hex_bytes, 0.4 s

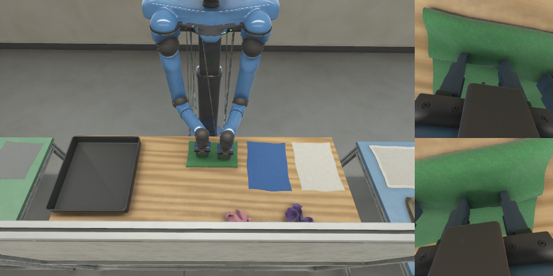R -21 1238 667, -1 100 0, -100 -1 0, 49. L 113 1238 652, -1 100 0, -100 -1 1, 50. Base. Camera 1278, 1 84 54, 100 -1 0

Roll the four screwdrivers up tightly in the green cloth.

7237FE80080080080079071E801805800800800772800800800
